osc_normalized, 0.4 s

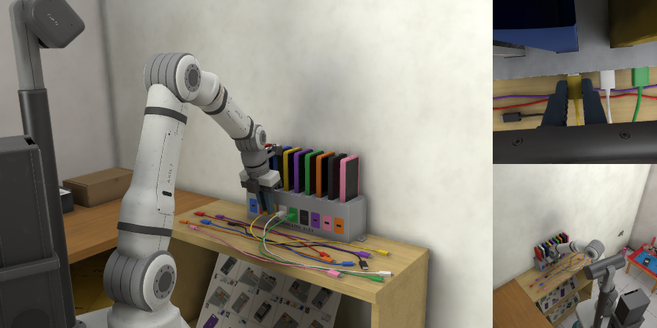R 514 282 58, 26 10 -96, 35 -94 0, 15. Camera -184 -921 532, 45 86 -24, 88 -47 -4

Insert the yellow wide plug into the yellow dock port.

[0.066, 0.029, -0.001, -0.002, -0.010, 0.000, 1.00]
